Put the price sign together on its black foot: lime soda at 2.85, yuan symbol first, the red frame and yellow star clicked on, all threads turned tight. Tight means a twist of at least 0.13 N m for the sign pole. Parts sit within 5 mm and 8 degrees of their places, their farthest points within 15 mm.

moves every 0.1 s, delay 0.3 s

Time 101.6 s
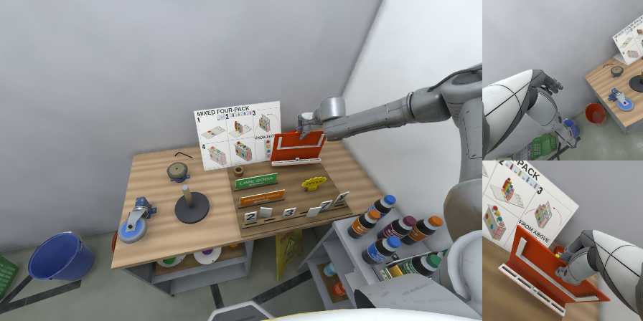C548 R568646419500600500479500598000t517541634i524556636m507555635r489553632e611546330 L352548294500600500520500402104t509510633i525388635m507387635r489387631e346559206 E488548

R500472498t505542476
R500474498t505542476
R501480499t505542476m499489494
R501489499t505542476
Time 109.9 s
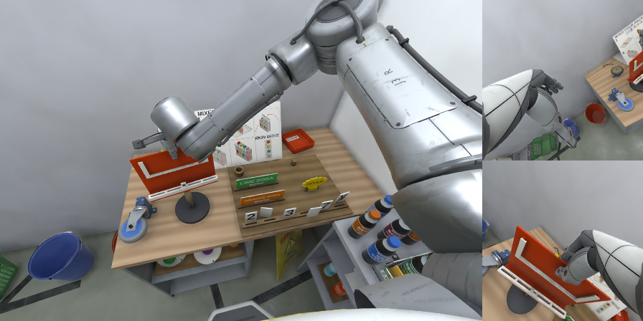C548 R447613359496600501453497588000t517541634i525556636m505554635r489553631e543526346 L352549294500600500520500402104t509510633i525388635m507387635r489387631e347559206 E488548

R501507499t499540478
R502508499t499540477
R502510499t499540478
R502512500t499540478
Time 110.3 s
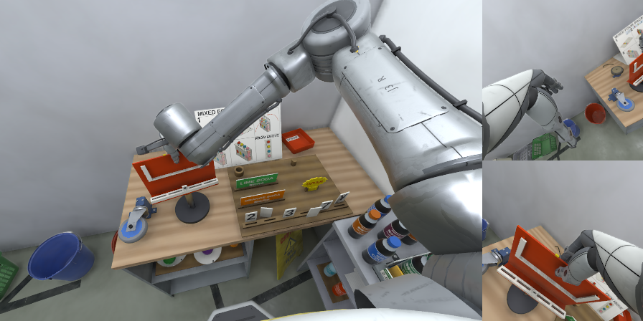C548 R447617359496600501453497588000t517541633i525556636m505554635r489553631e543530347 L352549294500600500520500402104t509510633i525388635m507387635r489387631e347558206 E488548

R502513501t506542476i494475486m500489493r500495498
Rt506542476
R503512501499502499500t506542476
R503511501499504499500t506542476e495505500
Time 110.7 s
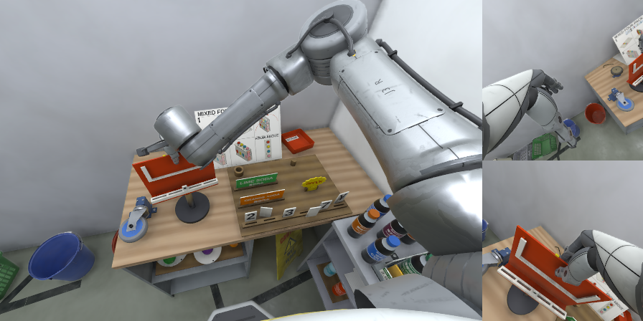C548 R447618360495600502453496588000t517541633i525555636m505554635r489552631e542531348 L352549295500600500520500402104t509510633i525388635m507387635r489387631e346559208 E488548

R503510500499506500500t506542476e491504499
R503509500499508500500t506542476
R503508500500508499500t506542476i494476487
R503507500500508499500t506543476
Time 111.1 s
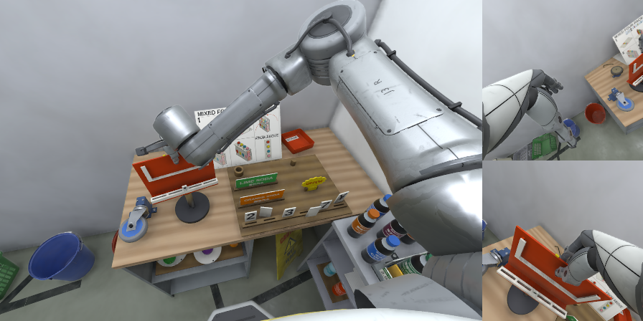C548 R447618360496600502455497589000t517541634i525555635m504554634r489552631e542531348 L352549295500600500520500402104t509510633i525388635m507387635r489387631e346558208 E488548

R503506500500506500500t506543476
R503506500500505500500t506543476
Rt506543476
Rt506542476
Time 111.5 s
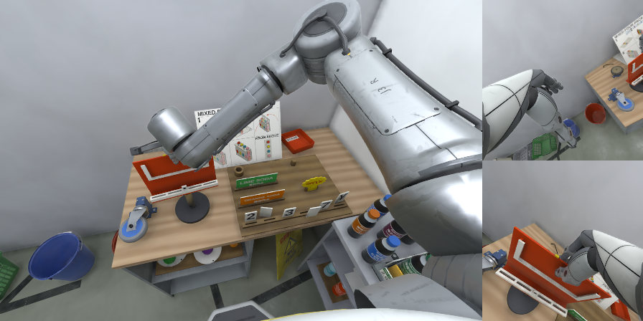C548 R447618360496600502464497593000t517541634i525555635m504554634r489553631e539530347 L352549295500600500520500402104t509510633i525388635m507387635r489387631e347558207 E488548

Rt506542476
Rt506542476
R503506500499501500500t506542476
R503503500t506542476
R503500500t506542476
R503498500t506542476
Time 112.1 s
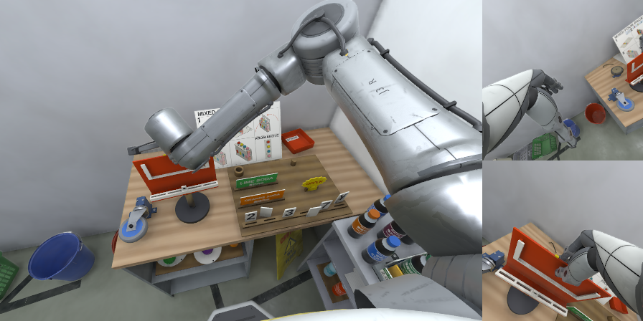C548 R447618360496600502468497595000t517541634i525555635m504554634r489553631e538531347 L352549295500600500520500402104t509510633i525388635m507387635r489387631e347558207 E488548

R503497500t506542476r500493497
R503496500t506542476
Rt506542476
Rt506542476
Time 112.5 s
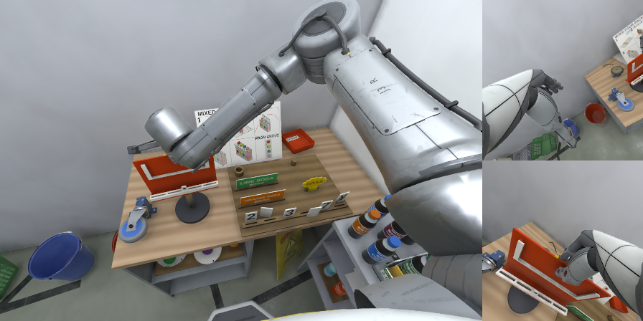C548 R448618359496600501468498595000t517541634i525555635m504554634r489553632e539530346 L352549294500600500520500402104t509510633i525388635m507387635r489387631e347558207 E488548

Rt506542476
R502498500t504533485i495481491m501490495r500494497
R502499500t501512496i498493497m501497498r500498499
R503500500t500499500i500501500m500501500r500501500
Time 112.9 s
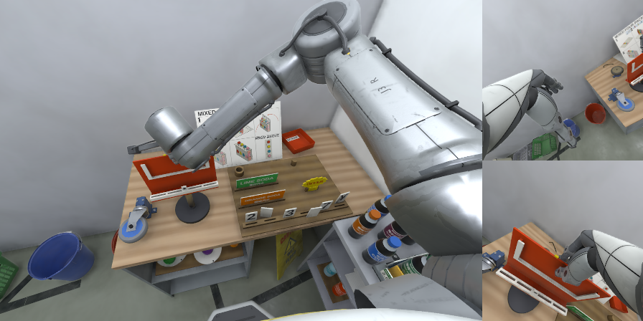C548 R448617359496600501468498595000t517541634i525555635m504554635r489554632e540530346 L352549294500600500520500402104t509510633i525388635m507387635r489387631e347558206 E488548

hold
Ri500501500m499501500r500501500
Rt500500499i500501500r500501500
R502498499t500498500i500503500m499503500r500504500
R502490499t499495499i500508499m500508500r500508500
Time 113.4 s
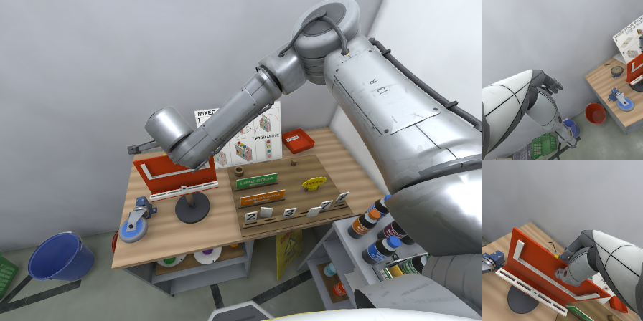C548 R448618359496600502468497595001t517538634i525557636m504556635r489555632e539530346 L352549294500600500520500402104t509510633i525388635m507387635r489387631e347558207 E488548

R501482498t499491500i500512500m501511500r500512500
R501476497t498490500i500513500m501511500r500515500e500482496
R502475495t498490501i500513501m500512501e502480496
R505476489t499493500i500509500m501511500r500511500e503482496
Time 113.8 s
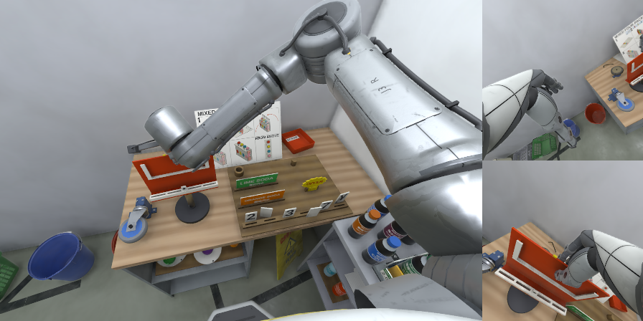C548 R448616359496600501469497595007t516536634i525559635m503559635r489558632e540529346 L352549294500600500520500402104t509510633i525388635m507387635r489387631e347558206 E488548

R509479483t499496500e503484496
R509484481t500499500m502504500r500505500
R508489484
R505495491
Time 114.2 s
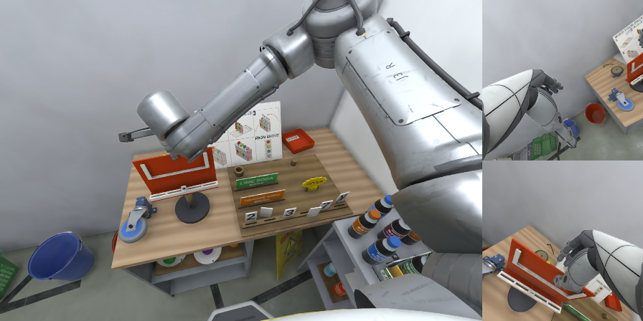C548 R449606357496600502469497595034t514525634i525575636m504574635r489573632e541521345 L352548294500600500520500402104t509510633i525388635m507387635r489387631e347558206 E488548

hold
hold
hold
R513500499
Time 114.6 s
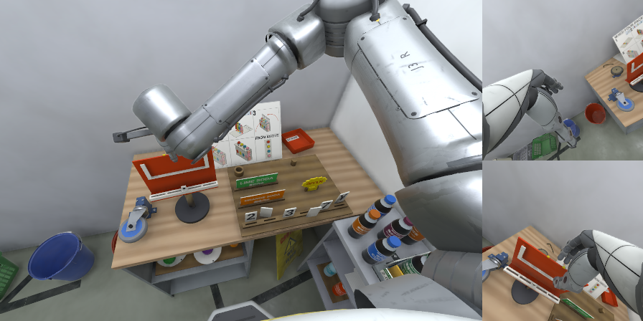C548 R451601351496600502469497595038t514523634i525577635m506578635r489578632e543517344 L352548294500600500520500402104t509510633i525388635m507387635r489387631e347558207 E488548

R527501500
R541503502501500500500e534500503
R550505503e542502502
R553508503e548505501
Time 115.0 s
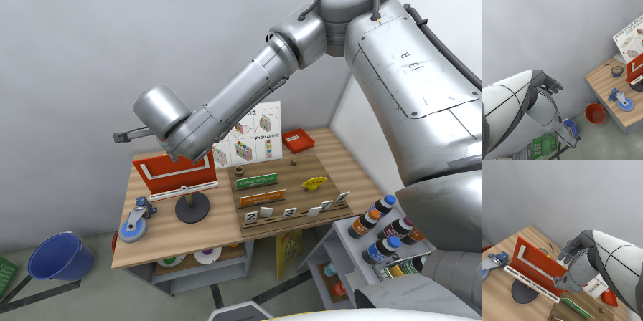C548 R453602351496600502469497595038t514524634i525577635m506578635r489578632e545517344 L352549294500600500520500402104t509510633i525388635m507387635r489387631e347558206 E488548

R554512503500500500500e549508498
R553515504501500500500e549511496
R553517503e549514494
R552519503e548516491
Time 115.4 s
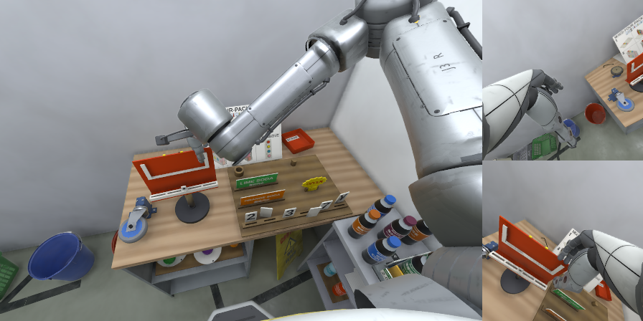C548 R472604353496600503469496595038t514524634i525577635m506578635r489578632e563518345 L352548294500600500520500402104t509510633i525388635m507387635r489387631e347559206 E488548

R552521503500499499500e548517488
R552521503e548517484
R551521503501500500500e548517481
R552522503e545514478
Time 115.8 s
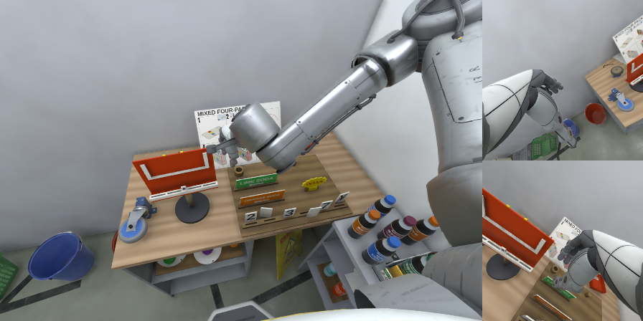C548 R494612354496600504468495595038t514524634i525577635m506578635r489578632e585524341 L352549294500600500520500402104t509510633i525388635m507387635r489387631e347559206 E488548

R552521503
R551521503501500500500
R551522503
R552521503e536507468
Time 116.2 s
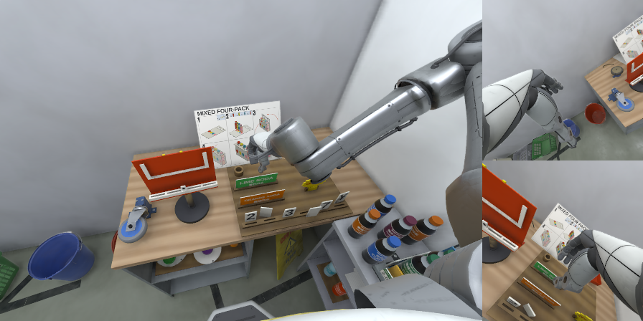C548 R516621356496600505468494595038t514524634i525577635m506578635r489578632e606531333 L352548294500600500520500402104t509510633i525388635m507387635r489387631e346559206 E488548

R552521503500500500500e531505468
R551521504501500500500e528505469
R551521504e524503471
R551522503
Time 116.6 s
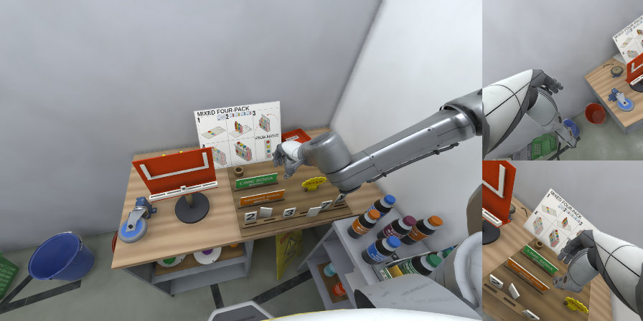C548 R538630358496600506468493594038t514524634i525577635m506578635r489578632e623536319 L352549294500600500520500402104t509510633i525388635m507387635r489387631e346559206 E488548

R552522503501500500500
R551521503
R551521503
R550521504501500500500
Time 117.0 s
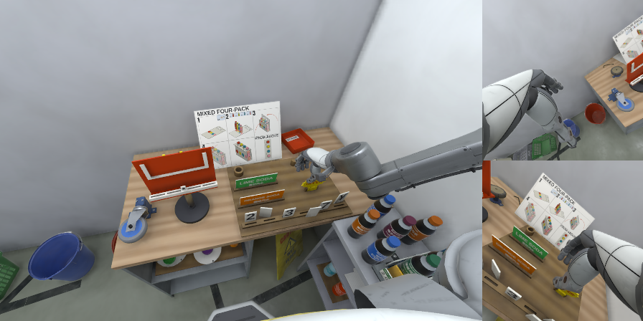C548 R560640360497600507467493594038t514524634i525577635m506578635r489578632e635537306 L352548294500600500520500402104t509510633i525388635m507387635r489387631e346559207 E488548

R550521504e509509484
R549520503e509510484
R545519502e510516482
R535516501501500500500e508517485
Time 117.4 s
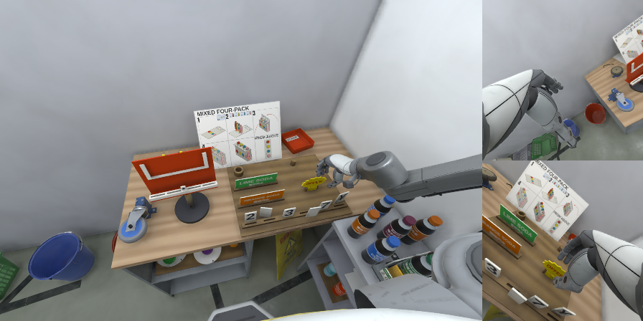C548 R582650361497600508467491594038t514524634i525577635m506578635r489578632e641541295 L352548295500600500520500402104t509510633i525388635m507387635r489387631e346559207 E488548

R522512500e505516490
R513509500e504514492
R509509501500499500500
R510509501
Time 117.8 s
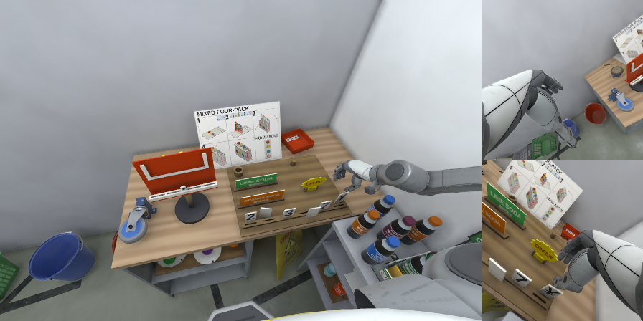C548 R600658362497600509467491594038t514524634i525577635m506578635r489578632e645547288 L352549295500600500520500402104t509510633i525388635m507387635r489387631e346559207 E488548

R513509500500500500500
R512511499
R509516499
R505514500
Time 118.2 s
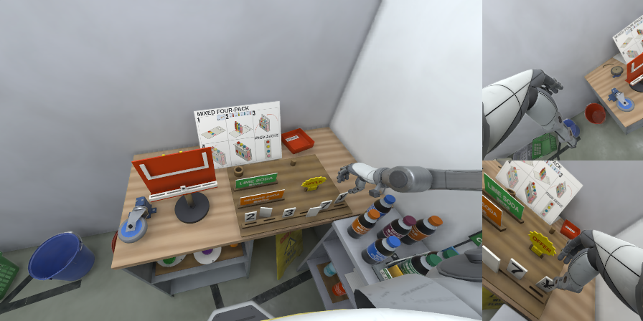C548 R606662363497600509466491594038t514524634i525577635m506578635r489578632e647554283 L352549295500600500520500402104t509510633i525388635m507387635r489387631e346559207 E488548

R501506501
hold
hold
hold
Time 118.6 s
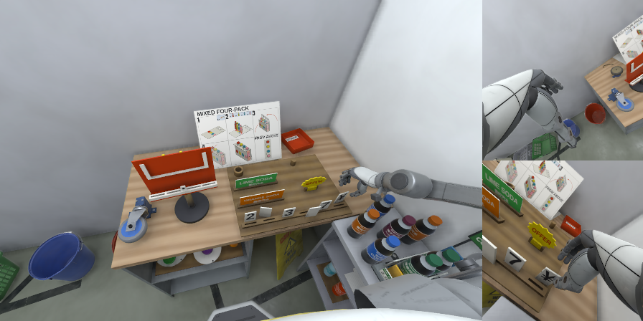C548 R609669363497600508466491594038t514524634i525577635m506578635r489578632e648569274 L352548295500600500520500402104t509510633i525388635m507387635r489387631e346559207 E488548

hold
hold
R500499499
hold
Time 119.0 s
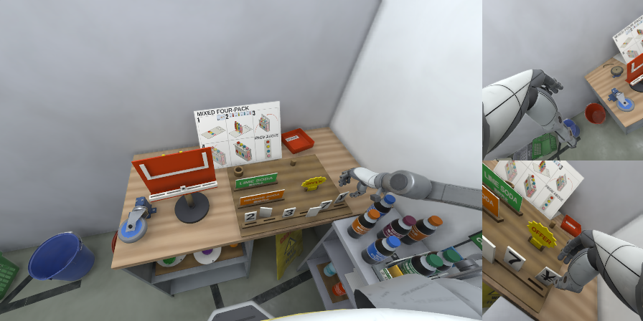C548 R609669363497600509466491594038t514524634i525577635m506578635r489578632e648569274 L352548295500600500520500402104t509510633i525388635m507387635r489387631e346559207 E488548

hold
hold
R498499499
hold
hold
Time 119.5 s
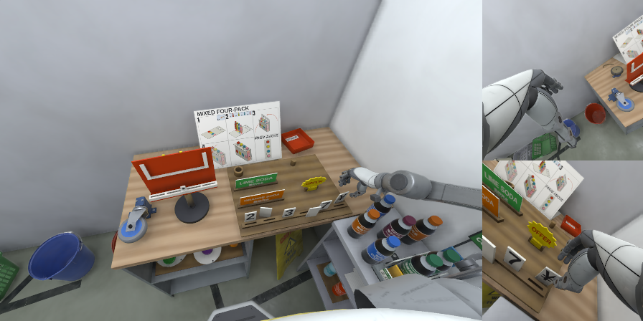C548 R609669363497600509466491594038t514524634i525577635m506578635r489578632e648569274 L352548295500600500520500402104t509510633i525388635m507387635r489387631e346559207 E488548

hold
R500500499t500501500r500499500
R498505498500501500500t501504500i500496500m500496500r500495500
R496510498501502500500t501505500i500495500m500495500r500494500
R497512498501502500500m500495500r500494500
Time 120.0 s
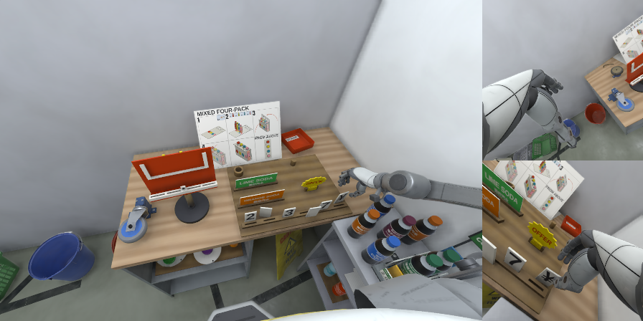C548 R609669363497600509466491594038t514524634i525577635m506578635r489578632e648568275 L352548295500600500520500402104t509510633i525388635m507387635r489387631e346559207 E488548

R498513498t501504500i500495500m500495500r500494500
R500513499t501503500i500495500m500495500r500494500
R501511499t501503500i500495500m500495500r500494500
R501506498t501503500i499495500m500495500r500494500
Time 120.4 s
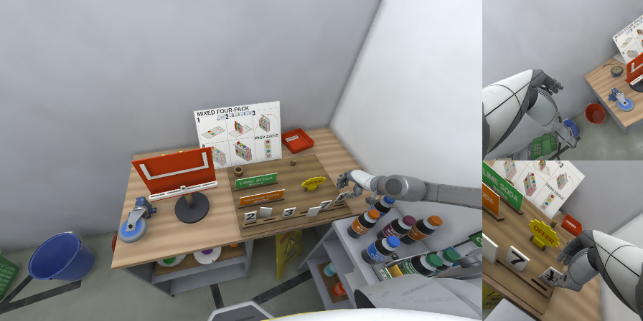C548 R607673363497599510468490594029t515528634i525573635m506574635r489572632e647568279 L352548295500600500520500402104t509510633i525388635m507387635r489387631e346559207 E488548

Rt501503500i499495500m500495500r500494500
Rt501503500i500495500m500495500r500494500
Rt501504500i500495500m500495500r500494500
Ri500495500m500495500r500494500
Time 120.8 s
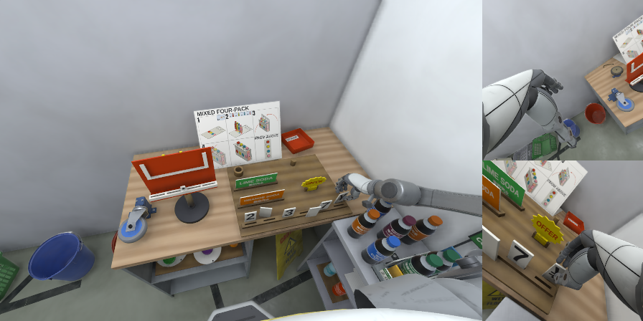C548 R607677363497600509469490594020t515531634i525567635m506568635r489565632e646573277 L352548295500600500520500402104t509510633i525388635m507387635r489387631e346559207 E488548

Rt501504501i500494500m500495500
Rt501504501i500494500m500495500
Rt501504501m500495500
Rt501506500
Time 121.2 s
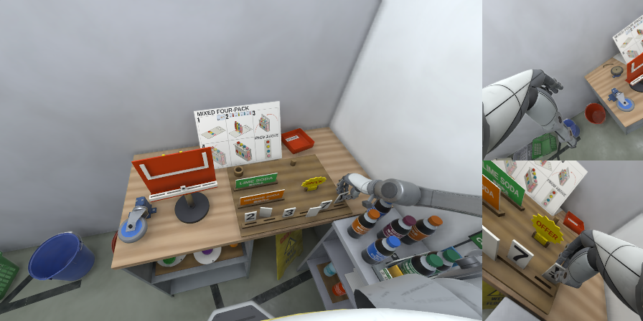C548 R607677363497600510469490594009t516536634i525561636m506562636r489558632e646573277 L352548295500600500520500402104t509510633i525388635m507387635r489387631e346559207 E488548

R500499499t501506498i499496498m500499499r500497499
R500494499t501512495i498493497m500498498r500496499
R500488499t502518493i498490496m500496497
R500482499t502518493i498490496e502478507
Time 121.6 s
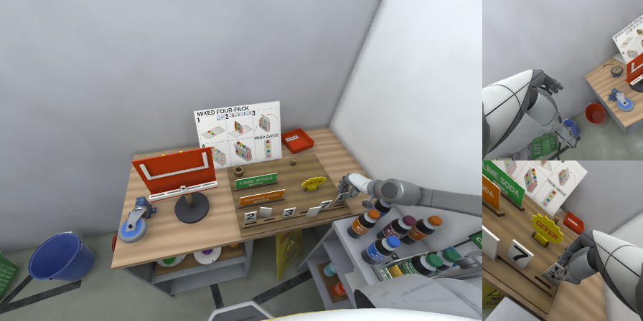C548 R607677363497599510469490594002t516538635i525557636m506556636r489556632e646573277 L352548295500600500520500402104t509510633i525388635m507387635r489387631e346559207 E488548

R500476499t502518494i498489496e503475503
R500467499t501518494e503468503
R500462498t501518494r500497499e502462503
R499466499t501518494e502467501
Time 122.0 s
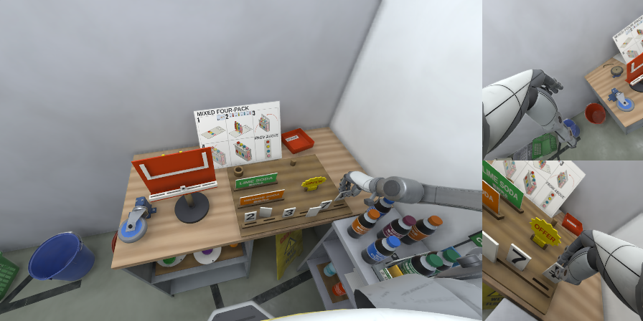C548 R607673363497599510469490594000t517540634i525556636m507556635r489554632e647567279 L352548295500600500520500402104t509510633i525388635m507387635r489387631e346559207 E488548

R499475499t501518494
R500487499t501518494
Rt501518494
Rt501518494
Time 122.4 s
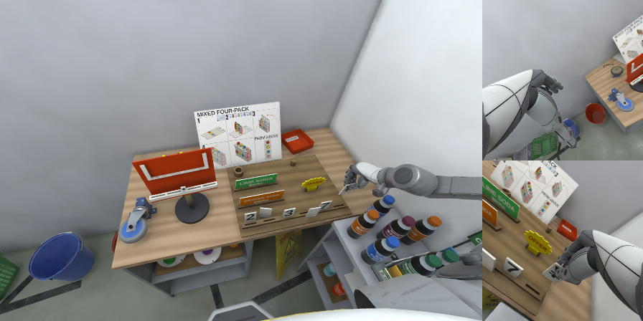C548 R607659363497599510469490594000t517540634i525556636m507556635r489554632e648553280 L352549295500600500520500402104t509510633i525388635m507387635r489387631e346559207 E488548

Rt501518494
Rt501518494
Rt501518493
Rt501518493
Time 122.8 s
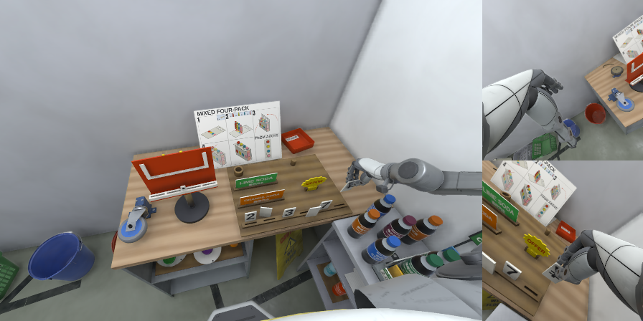C548 R607655363497599510469490594000t517540635i525556636m507556635r489554632e648549279 L352548295500600500520500402104t509510633i525388635m507387635r489387631e346558207 E488548

Rt501518493m500497499
Rt501517493r500496498
Rt501517493
Rt501518494
Rt501518494m499498499r500497499
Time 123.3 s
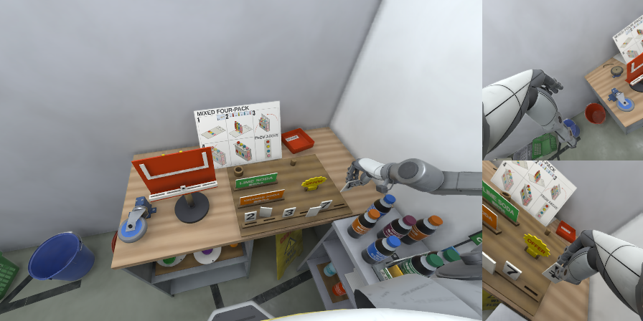C548 R607655363497599510469490594000t517540634i525556636m507556635r489554632e648549279 L352548295500600500520500402104t509510633i525388635m507387635r489387631e346558207 E488548

R494498497t501518494r500498499
R483496496t501518493
R471493495502500500500t501518493r500497499
R461491493t501518493
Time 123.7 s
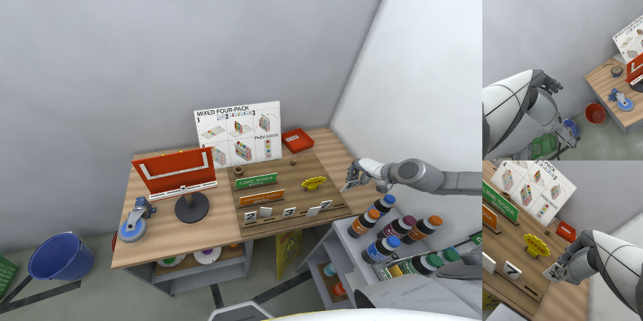C548 R607655363497600510469490594000t517540634i525556636m506555635r489553632e648549279 L352548295500600500520500402104t509510633i525388635m507387635r489387631e346558207 E488548

R454491490502500499500t501518494
R450491489502499499500t501518494
R449490489502499500500t500518494r500496498
R450490490502500500500t500518493e491510521
